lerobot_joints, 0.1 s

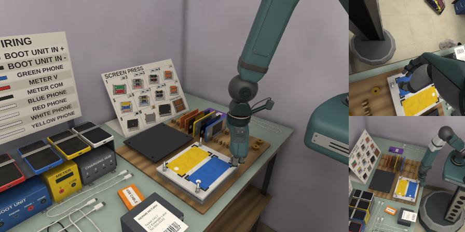R joints -45 33 134 13 -87, 307 198 118, 40 -45 -80, -53 59 -60, 23, tips 15 27 124, 24 64 125, 7 65 125. Torso joints 742. Base. Camera -31 735 563, 69 -56 -46, -63 -78 1
{"j1.pos": -44.6, "j2.pos": 33.0, "j3.pos": 134.0, "j4.pos": 13.2, "j5.pos": -87.2, "grip.pos": 24, "thumb_x.pos": 15.0, "thumb_y.pos": 27.0, "thumb_z.pos": 124.0, "index_x.pos": 23.5, "index_y.pos": 64.4, "index_z.pos": 125.4, "middle_x.pos": 6.6, "middle_y.pos": 64.8, "middle_z.pos": 125.1, "t1.pos": 742.5, "forward.pos": 0.0, "left.pos": 0.0, "turn_left.pos": 0.0}

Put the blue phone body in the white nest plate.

{"j1.pos": -35.2, "j2.pos": 32.4, "j3.pos": 134.7, "j4.pos": 6.1, "j5.pos": -72.6, "grip.pos": 21, "thumb_x.pos": 15.0, "thumb_y.pos": 28.0, "thumb_z.pos": 124.0, "index_x.pos": 23.6, "index_y.pos": 62.4, "index_z.pos": 125.4, "middle_x.pos": 6.6, "middle_y.pos": 64.1, "middle_z.pos": 125.1, "t1.pos": 742.4, "forward.pos": 0.0, "left.pos": 0.0, "turn_left.pos": 0.0}
